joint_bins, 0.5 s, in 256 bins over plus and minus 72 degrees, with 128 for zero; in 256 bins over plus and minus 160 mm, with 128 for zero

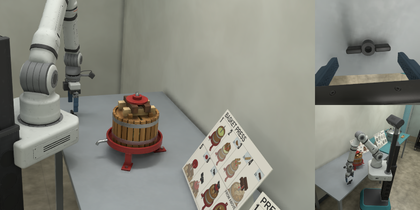R joints -27 36 130 0 15 60, 407 179 830, -1 0 -100, -54 -84 1, 110. Torso joints 530. Base. Camera -878 -1115 1629, 77 50 -39, 57 -82 8

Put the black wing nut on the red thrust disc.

128 130 127 128 126 127 255 128 128 128 128
